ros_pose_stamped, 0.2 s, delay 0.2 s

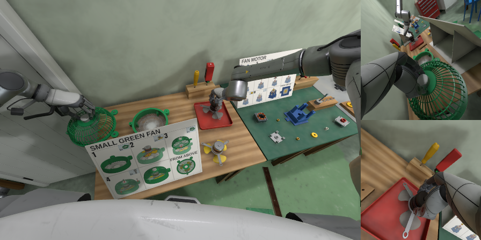R 682 -147 94, 0 0 -100, 94 34 -1, 43, tips 14 21 134, 25 78 135, 6 83 135, -11 75 131. L 452 454 225, 1 0 -100, -35 94 0, 29, tips 15 -28 134, 25 -73 136, 7 -72 136, -11 -66 131. Base. Head 5 56. Camera 128 8 729, 56 5 -83, 8 -100 0
right_pose: {position: {x: 0.6822, y: -0.1467, z: 0.0939}, orientation: {x: -0.574, y: -0.819, z: 0.003, w: 0.001}}
right_gripper: {position: 0.0427}
right_thumb: {thumb_x: 0.0138, thumb_y: 0.0215, thumb_z: 0.1340}
right_index: {index_x: 0.0249, index_y: 0.0778, index_z: 0.1352}
right_middle: {middle_x: 0.0062, middle_y: 0.0829, middle_z: 0.1353}
right_ring: {ring_x: -0.0115, ring_y: 0.0753, ring_z: 0.1311}
left_pose: {position: {x: 0.4521, y: 0.4538, z: 0.2248}, orientation: {x: -0.175, y: 0.985, z: -0.001, w: 0.003}}
left_gripper: {position: 0.0290}
left_thumb: {thumb_x: 0.0148, thumb_y: -0.0276, thumb_z: 0.1336}
left_index: {index_x: 0.0247, index_y: -0.0733, index_z: 0.1357}
left_middle: {middle_x: 0.0066, middle_y: -0.0722, middle_z: 0.1357}
left_ring: {ring_x: -0.0110, ring_y: -0.0662, ring_z: 0.1313}
base: {forward: 0.0000, left: 0.0000, turn_left: 0.000}
head: {pan: 0.082, tilt: 0.970}

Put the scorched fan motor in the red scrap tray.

right_pose: {position: {x: 0.6819, y: -0.1460, z: 0.0877}, orientation: {x: -0.574, y: -0.819, z: 0.003, w: -0.001}}
right_gripper: {position: 0.0279}
right_thumb: {thumb_x: 0.0158, thumb_y: 0.0625, thumb_z: 0.1190}
right_index: {index_x: 0.0224, index_y: 0.0533, index_z: 0.1274}
right_middle: {middle_x: 0.0061, middle_y: 0.0683, middle_z: 0.1314}
right_ring: {ring_x: -0.0112, ring_y: 0.0693, ring_z: 0.1298}
left_pose: {position: {x: 0.4513, y: 0.4536, z: 0.2256}, orientation: {x: -0.175, y: 0.985, z: -0.001, w: 0.003}}
left_gripper: {position: 0.0143}
left_thumb: {thumb_x: 0.0128, thumb_y: -0.0646, thumb_z: 0.1186}
left_index: {index_x: 0.0222, index_y: -0.0475, index_z: 0.1264}
left_middle: {middle_x: 0.0065, middle_y: -0.0590, middle_z: 0.1312}
head: {pan: 0.083, tilt: 0.969}
